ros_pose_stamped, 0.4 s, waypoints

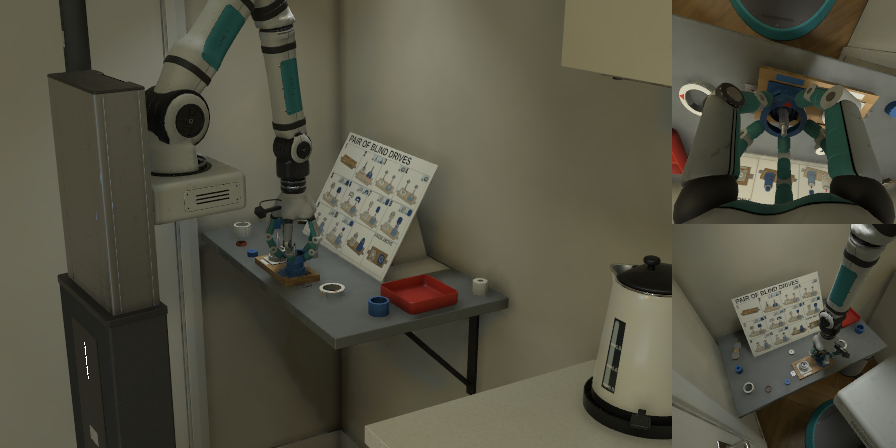R 373 54 67, 0 0 -100, 73 69 0, 52, tips 0 -35 146, 33 -11 146, 20 27 146, -20 27 146, -33 -10 146. Base. Camera -678 -1673 792, 53 79 -31, 83 -56 -1
pose: {position: {x: 0.3726, y: 0.0541, z: 0.0666}, orientation: {x: 0.397, y: 0.918, z: 0.000, w: 0.001}}
gripper: {position: 0.0521}
thumb: {thumb_x: 0.0000, thumb_y: -0.0351, thumb_z: 0.1463}
index: {index_x: 0.0328, index_y: -0.0105, index_z: 0.1463}
middle: {middle_x: 0.0203, middle_y: 0.0267, middle_z: 0.1464}
ring: {ring_x: -0.0197, ring_y: 0.0271, ring_z: 0.1462}
little: {little_x: -0.0329, little_y: -0.0102, little_z: 0.1462}
base: {forward: 0.0000, left: 0.0000, turn_left: 0.000}

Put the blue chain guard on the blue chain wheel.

pose: {position: {x: 0.3718, y: 0.0538, z: 0.0430}, orientation: {x: 0.397, y: 0.918, z: 0.001, w: 0.002}}
gripper: {position: 0.0373}
thumb: {thumb_x: 0.0000, thumb_y: -0.0270, thumb_z: 0.1437}
index: {index_x: 0.0208, index_y: -0.0068, index_z: 0.1419}
middle: {middle_x: 0.0136, middle_y: 0.0160, middle_z: 0.1423}
ring: {ring_x: -0.0126, ring_y: 0.0174, ring_z: 0.1419}
little: {little_x: -0.0218, little_y: -0.0058, little_z: 0.1422}
base: {forward: -0.0001, left: -0.0002, turn_left: 0.000}
